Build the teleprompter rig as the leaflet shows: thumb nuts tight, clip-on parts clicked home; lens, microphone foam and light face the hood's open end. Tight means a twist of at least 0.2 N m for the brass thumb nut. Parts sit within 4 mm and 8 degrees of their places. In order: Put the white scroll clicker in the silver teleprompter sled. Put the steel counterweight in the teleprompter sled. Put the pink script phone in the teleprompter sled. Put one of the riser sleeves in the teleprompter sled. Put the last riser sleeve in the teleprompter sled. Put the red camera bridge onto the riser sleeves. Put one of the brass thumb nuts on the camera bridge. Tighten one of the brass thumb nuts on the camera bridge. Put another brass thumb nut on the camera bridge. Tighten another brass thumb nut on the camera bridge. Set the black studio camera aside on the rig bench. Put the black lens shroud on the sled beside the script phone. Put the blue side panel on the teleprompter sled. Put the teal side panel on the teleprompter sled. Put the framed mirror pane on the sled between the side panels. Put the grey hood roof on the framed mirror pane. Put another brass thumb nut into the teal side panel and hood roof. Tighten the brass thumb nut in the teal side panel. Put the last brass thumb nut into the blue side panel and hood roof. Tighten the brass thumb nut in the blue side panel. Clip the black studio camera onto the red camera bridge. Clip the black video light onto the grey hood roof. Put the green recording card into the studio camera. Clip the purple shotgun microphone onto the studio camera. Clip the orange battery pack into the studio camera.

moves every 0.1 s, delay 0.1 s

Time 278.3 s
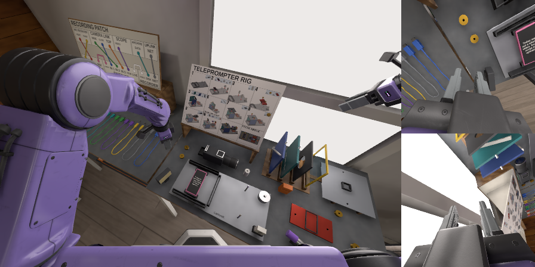C551 R632586355472587540418499443044e625541253 L458643349499600500544500410029e453527292 E500552

R560526496504523501500e513530489
R539551497503515501500e515539490
R521567499e514542493
R508578499e510538494
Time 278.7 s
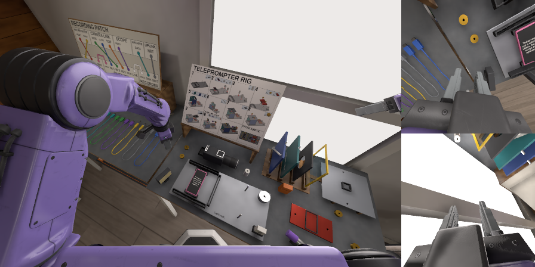C551 R650594354480585549407499464044e629550250 L458643349499600500544500410029e453527292 E500552

R502581500e506531498
R500581499e504524505
R500581499e501517510
R501581499e498511516
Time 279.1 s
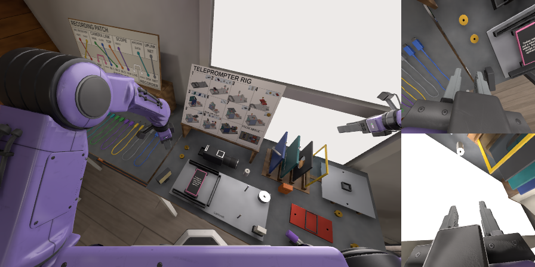C551 R651620354481585550406499465044e632560249 L458643349499600500544500410029e453527292 E500552

R501582499e496510523
R502582499e494512532
R501580500e492518534
R501570500
